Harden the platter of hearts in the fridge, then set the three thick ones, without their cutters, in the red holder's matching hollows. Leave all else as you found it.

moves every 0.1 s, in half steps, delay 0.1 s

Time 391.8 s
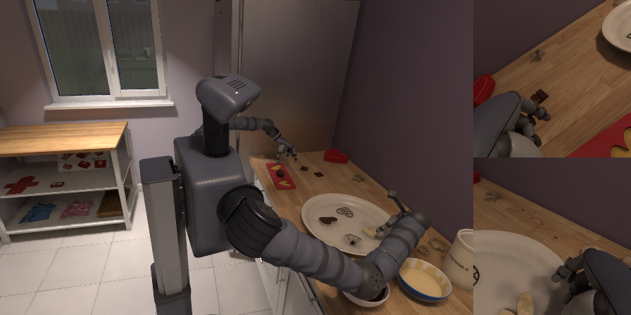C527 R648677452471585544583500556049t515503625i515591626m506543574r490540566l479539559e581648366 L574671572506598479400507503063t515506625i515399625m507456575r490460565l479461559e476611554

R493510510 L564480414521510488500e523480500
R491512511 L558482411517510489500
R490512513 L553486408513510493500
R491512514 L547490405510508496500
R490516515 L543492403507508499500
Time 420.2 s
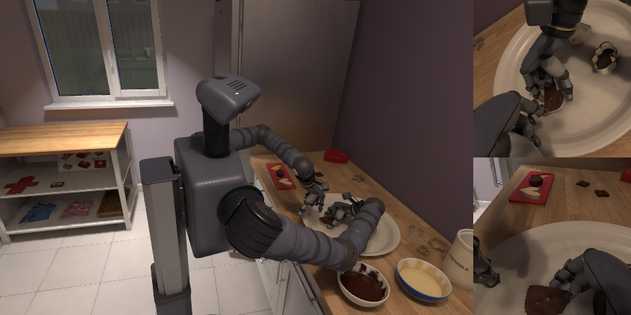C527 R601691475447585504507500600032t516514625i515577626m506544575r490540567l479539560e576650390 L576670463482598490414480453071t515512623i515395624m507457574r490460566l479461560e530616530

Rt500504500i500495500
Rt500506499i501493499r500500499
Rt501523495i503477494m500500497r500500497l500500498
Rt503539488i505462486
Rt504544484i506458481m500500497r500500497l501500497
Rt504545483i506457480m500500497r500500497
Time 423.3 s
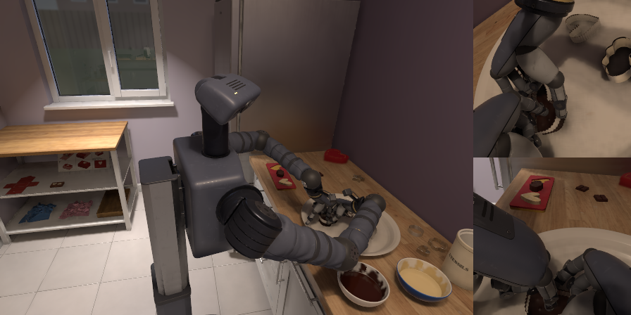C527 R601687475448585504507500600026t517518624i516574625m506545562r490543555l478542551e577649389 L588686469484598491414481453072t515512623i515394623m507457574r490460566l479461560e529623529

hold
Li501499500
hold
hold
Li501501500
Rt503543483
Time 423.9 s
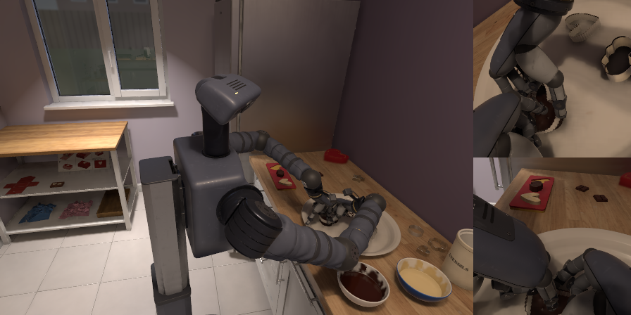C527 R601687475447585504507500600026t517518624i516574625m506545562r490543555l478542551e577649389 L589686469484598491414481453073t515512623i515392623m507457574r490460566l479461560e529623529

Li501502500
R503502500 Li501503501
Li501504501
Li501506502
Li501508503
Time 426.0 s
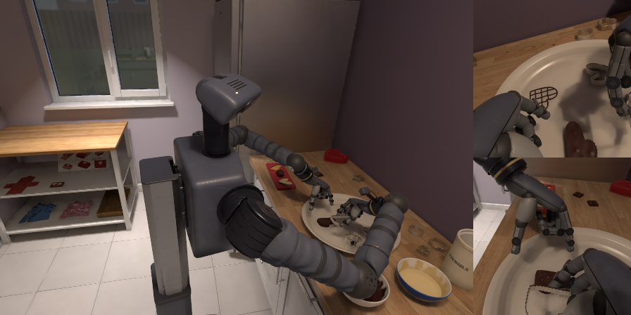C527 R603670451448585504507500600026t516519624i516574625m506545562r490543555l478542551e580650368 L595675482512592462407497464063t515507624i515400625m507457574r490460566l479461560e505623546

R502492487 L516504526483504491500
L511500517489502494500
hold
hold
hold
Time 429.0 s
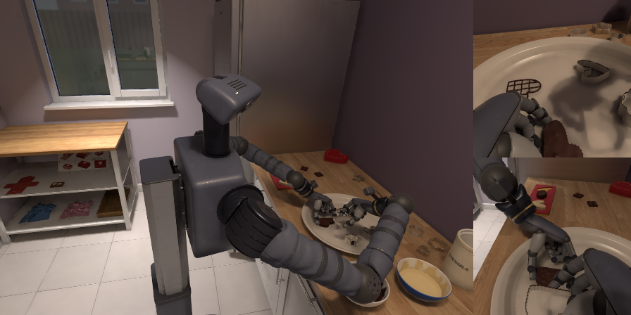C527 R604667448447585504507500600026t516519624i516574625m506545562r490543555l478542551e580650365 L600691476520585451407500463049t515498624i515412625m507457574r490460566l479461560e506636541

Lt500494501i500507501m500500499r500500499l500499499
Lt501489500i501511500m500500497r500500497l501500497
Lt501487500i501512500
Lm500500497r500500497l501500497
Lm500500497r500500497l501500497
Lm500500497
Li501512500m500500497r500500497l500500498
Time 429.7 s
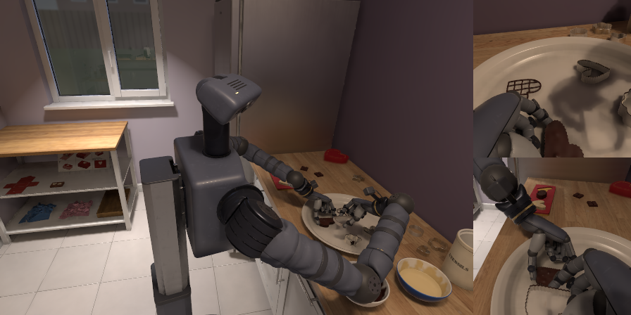C527 R604667448447585504507500600026t516519624i516574625m506545562r490543555l478542551e580650365 L600691476520585451407500463047t515497624i515414625m507456569r490460561l479461555e506636541

L499490499
L500472500m500500497r500499497l500499498
L498448504
L495426513500498500500t500488500m500500497r500499498l500499498e494456520
L484430538500494500500
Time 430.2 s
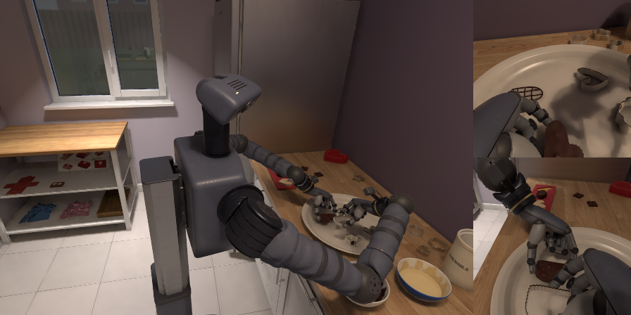C527 R604667448447585504507500600026t516519624i516574625m506545562r490543555l478542551e580650365 L600683477520585451407500463047t515497624i515414626m507456565r490459558l479460552e505633542

L469460574500490500500
L458488598500488500500m500499499r500499499l500499499
L455500607500486500500
L455502604500486500500e419472525
L458502604500486500500r500498499l500499500e422470520
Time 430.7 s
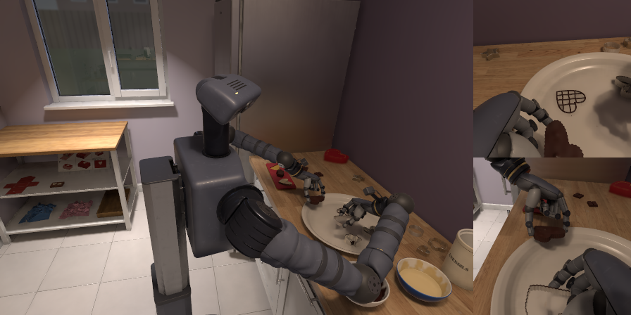C527 R604667448447585504507500600026t516519624i516574625m506545562r490543555l478542551e580650365 L591676499525585453412500453047t515497624i515414626m507456563r490458556l478459551e490624550

L458500604500486500500e425472514
L457502605500486500500e426472510
R497504508 L455502607500486500500
R495510524 L457500605500486500500
R495522547 L455502604500484500500
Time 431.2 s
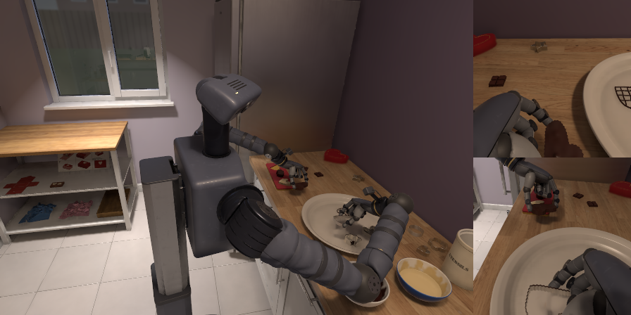C527 R603668449447585504507500600026t516519624i516574625m506545562r490543555l478542551e580650365 L580676527531585457419500442047t515497624i515414626m507455563r490457556l478458551e470617554

R494532569 L455502604500484500500
R493540588 L457502605500486500500
R492544596 L458502607500486500500
R491548583 L457502605500486500500
R495554555 L457500602500486500500
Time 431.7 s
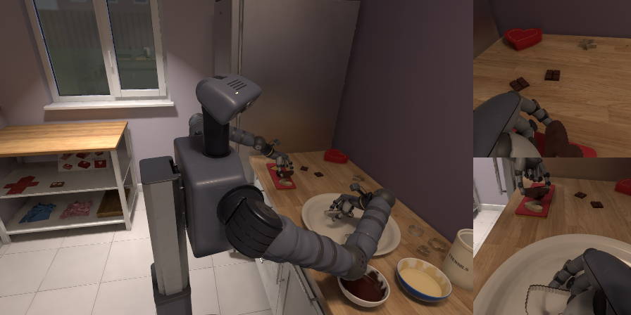C527 R602677470447585503507500600026t516519624i516574625m506545562r490543555l478542551e579649381 L568677556537584461427500431047t515497624i515414626m507455563r490457556l478458551e457612553

R498554527 L457500602501484501500
R500548508 L457502602501484501500
R500538500 L458504604500486500500
R501526499 L458506604500486500500
R500514500 L458510601500486500500
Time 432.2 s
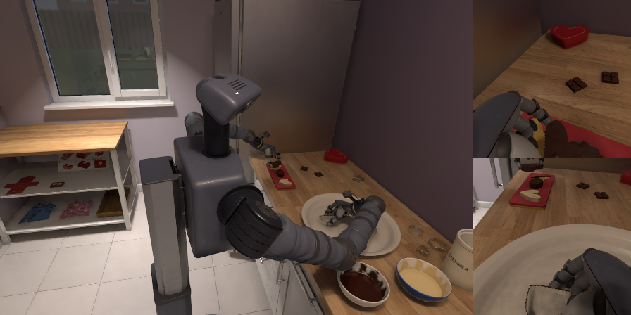C527 R601690475447585503507500600026t516519624i516574625m506545562r490543555l478542551e576650390 L557678584542584466437500422047t515497624i515414626m507455563r490457556l478458551e452610552

L461510593500486500500
L469508577500488500500
L478504555t501488501
L485502531501496501500
L495500513
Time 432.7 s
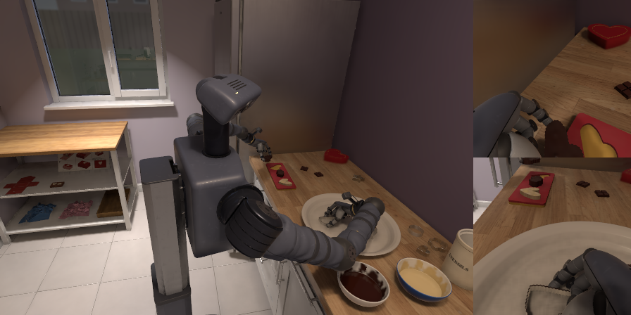C527 R601691475447585504507500600026t516519624i516574625m506545562r490543555l478542551e575651390 L549680604545584470445500417047t515497625i515414626m507455563r490457556l478458551e454612553

hold
hold
hold
hold
Rt502533490i504464488 L511502492
Rt501512498i501487498 L526506484
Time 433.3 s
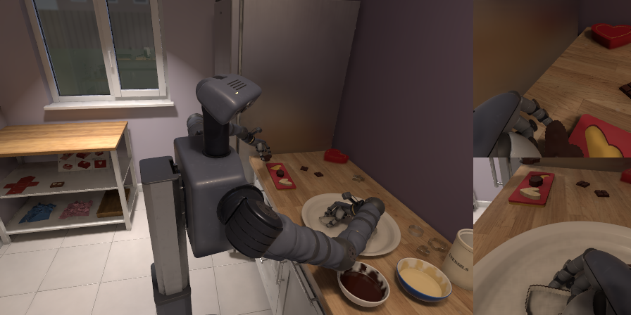C527 R601691475447585504507500600026t516519624i516574625m506545562r490543555l478542551e575651390 L549680605544585471446500416047t515497625i515414626m507455563r490457556l478458551e455612553

Rt501499500i497501500 L544512471e525506506
Rt503497500i489503499 L553516466e530504505
Rt502497500i497503500 L554518464500502500500e531508503
Rt500497500i498504500 L543522473e531510503
Rt500490500i498511500m500499505r500498503l500498504 L524524485
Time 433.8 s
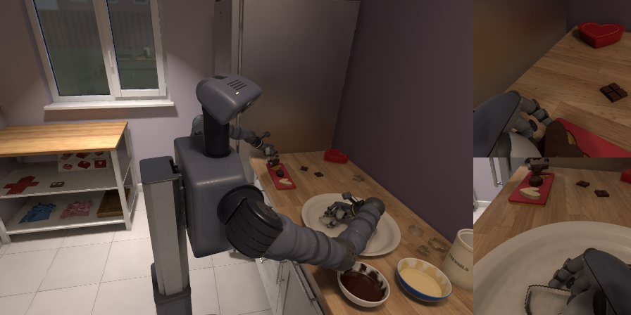C527 R601691475447585504507500600031t516515624i517578626m506545562r490543555l478542551e575651390 L561684597544585471445500417047t515497625i515414626m507455563r490457556l478458551e461614554

Rt500492500i499508500m500499506r500498506l500499503 L509522495t502488500
Rt500495500i500503500m500500506r500499504l501498506 L499518499
R500498500t499500500i500499500m500500506r500499507l501499502 L499510499
R501486499t500501500m500500506l500500502e507492493 L500506500
R501472499t500501500l500500502 L500506500
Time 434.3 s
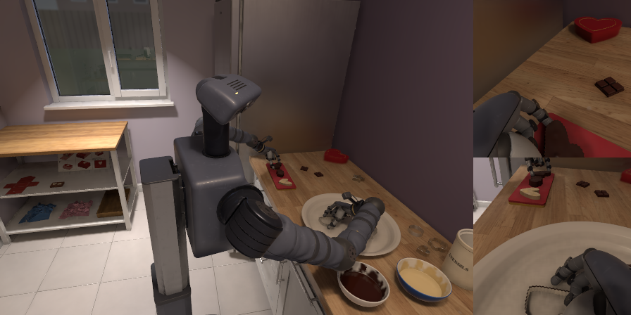C527 R601691475447585504507500600042t515508624i515585626m506544571r490540563l479540556e575651390 L563689596544585471445500416047t516497625i515414626m507455563r490457556l478458551e464616554

R503464497r500500502
R500460492m500500501 L499504499500500500500
R502456470l500500502
R505456445
R507456424
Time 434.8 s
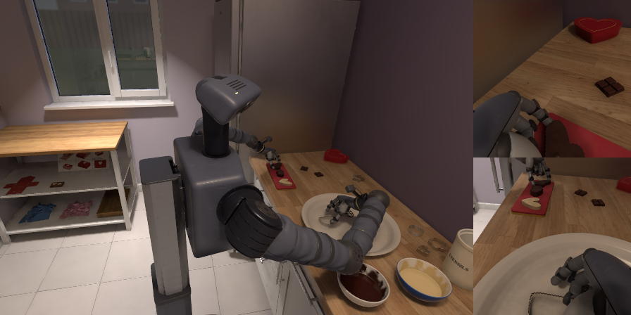C527 R602680471448585504507500600041t515508624i515585626m506544574r490540566l478540558e578649386 L563689596545585471445500417047t517497625i516414626m507455563r490457556l478458551e465616554

R509454417 Lt499488500i500511499
R507456421
R504462432l501499500
R504472449
R504480466
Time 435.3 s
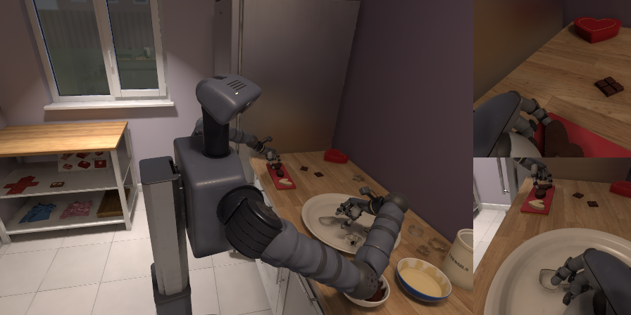C527 R603669451448585504508500600041t515508624i515585626m506544574r490540566l479539559e580650368 L563689596545585471445500417047t516496625i515413625m507455563r490457556l478458551e465616554

R502490484
hold
R500500500
hold
L500500500
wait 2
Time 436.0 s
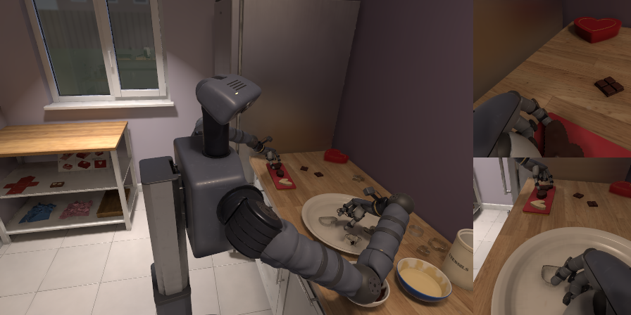C527 R604667448447585504507500600041t515508624i515585626m506544574r490540566l479539559e580650365 L563689596544585471445500417047t516496625i515413625m507455563r490457556l478458551e465616554

hold
Lt499490500i501510500
Lt499496500i500504500
Lt500501500i500499500
Lt500502500i500498500
Lt500503500i500497500
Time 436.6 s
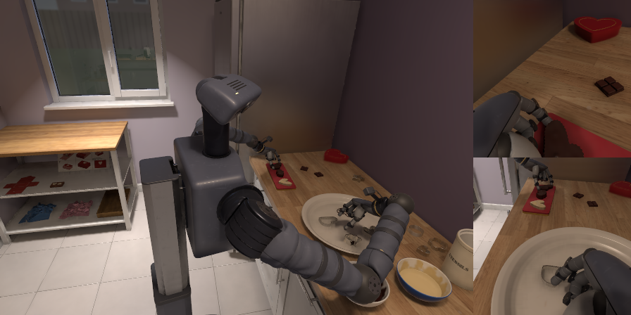C527 R604667448447585504507500600041t515508624i515585626m506544574r490540566l479539559e580650365 L563689596544585471445500417049t516498624i515412625m507455563r490457556l478458551e465616554

Lt500504500i500496500
Lt500508500i500489500m500501504r500502504l501502502
Li500489500m500500506l500501503
Lt499502500i500493500m500500506r500502507l501502506
Lt499498500i500501500m500500506l500501504
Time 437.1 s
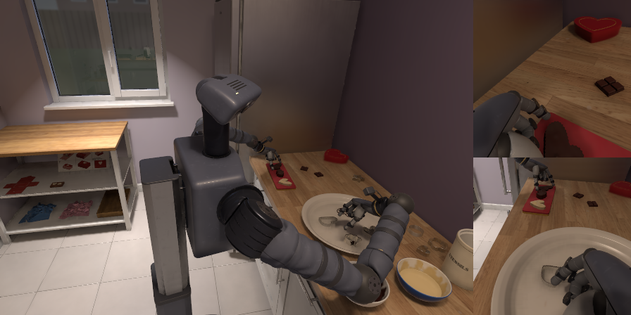C527 R604667448447585504507500600041t515508624i515585626m506544574r490540566l479539559e580650365 L563689596544585471445500417064t516507624i515400625m507456568r490459559l478459553e465616554

Lm500501505
Lr500500502l500500502
Lm500500502r500500502
hold
Lr500500502l501500501
L500500500
Ll500500501
Ll500501501
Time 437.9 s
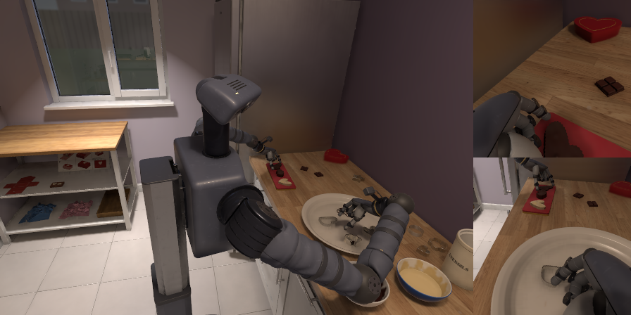C527 R604667448447585504507500600041t515508624i515585626m506544574r490540566l479539559e580650365 L563689596544585471445500417060t515504624i515402625m507456574r490459566l479460559e465616554

L500492500
L497482500
L487468507
L477458514
L467456521
L464460523
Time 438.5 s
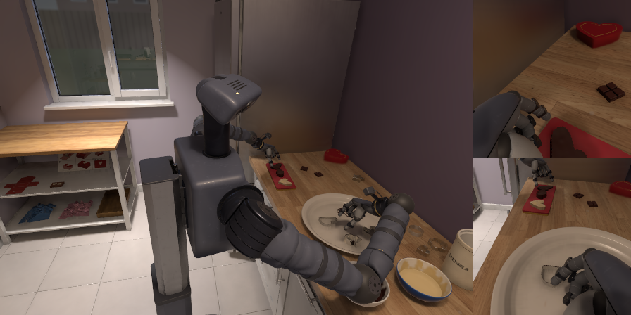C527 R604667448447585504507500600041t515508624i515585626m506544574r490540566l479539559e580650365 L559682598544585471445500416060t515504624i515402625m507456574r490459566l479461560e460613553

L468468519
L477478514
L490488507
hold
hold
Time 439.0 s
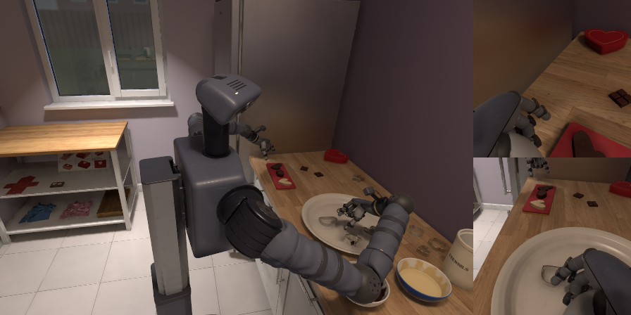C527 R604667448447585504507500600041t515508624i515585626m506544574r490540566l479539559e580650365 L553676602544585471445500417060t515504624i515402625m507456574r490459566l479461560e456611553

L500500500
hold
R496490496501500499500 L496490496501500499500
R490478493504500496500 L493476490504500496500
R482458484507500493500 L489458480509500495500
R476442478509500489500 L482442473511500492500
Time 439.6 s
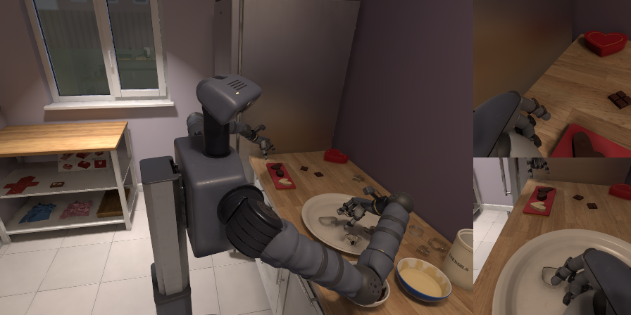C527 R603665447449586505507499600041t515508624i515585626m506544574r490540566l479539559e580650363 L553674602545585472445502417060t515504624i515402625m507456574r490459566l479461560e454610553

R474434475510500487500 L479434470513500490500
R474436475512500489500 L479436470514500492500
R479448481509500492500 L486448474510500493500
R486464488506500494500 L492464483507500496500
R494480494 L497482491
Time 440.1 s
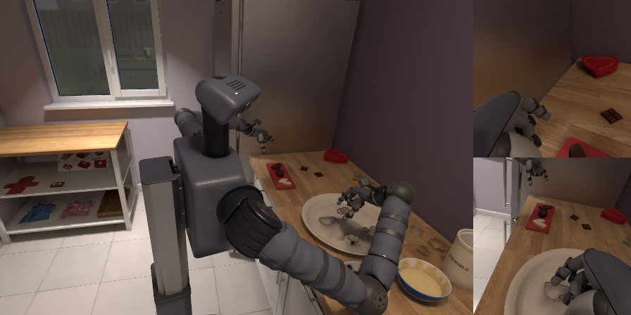C527 R597650442458590513507489599041t515508624i515585626m506544574r490540566l479539559e580649355 L548658595552584482446515417060t515504624i515402625m507456574r490459566l479461560e441604548

R499494499 L500494497501502499500
hold
hold
hold
R499500499
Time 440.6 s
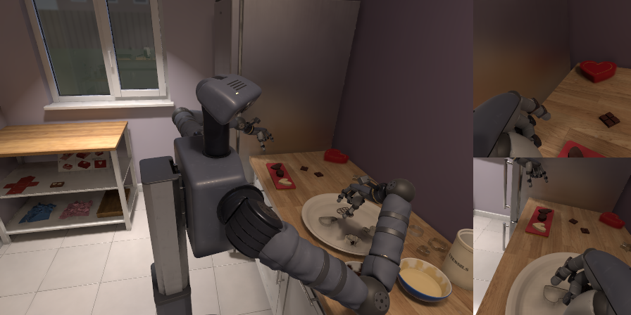C527 R596647441458590514507488599041t515508624i515585626m506544574r490540566l479539559e580649354 L548656594552583483445517418060t515504624i515402625m507456574r490459566l479461560e439604548

hold
hold
hold
R500500500
hold
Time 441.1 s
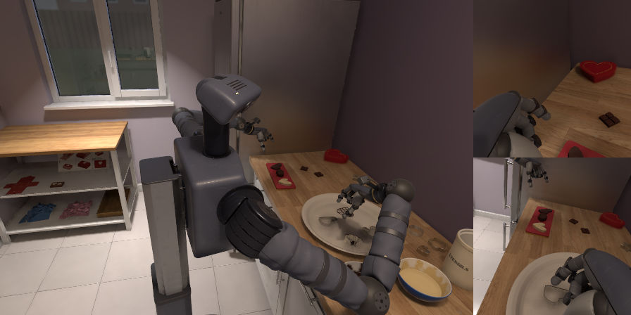C527 R596647441458590514507488599041t515508624i515585626m506544574r490540566l479539559e580649354 L548656594552583483445517418060t515504624i515402625m507456574r490459566l479461560e439604548

hold
hold
hold
hold
hold
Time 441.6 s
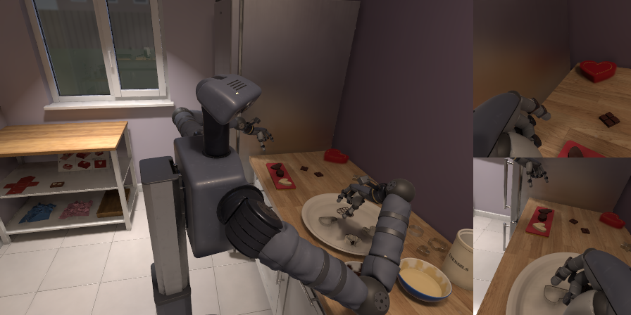C527 R596647441458590514507488599041t515508624i515585626m506544574r490540566l479539559e580649354 L548656594552583483445517418060t515504624i515402625m507456574r490459566l479461560e439604548

done
